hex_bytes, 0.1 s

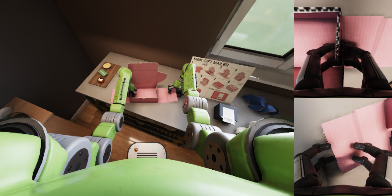R 233 734 461, -24 95 -21, -94 -17 31, 49, tips 18 -34 131, 18 31 131, -18 30 130, -18 -31 130. L -144 729 455, 1 100 1, -100 1 2, 0, tips 19 -3 137, 18 -17 142, -18 -8 123, -18 9 123. Base. Head 0 60. Camera 743, 0 87 50, 100 0 0

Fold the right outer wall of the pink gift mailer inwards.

81580880181C84578ABB97FF80A7F0800800800800800800800800800800800800800800800FFF800800800800800800800800800800800800800800800800800
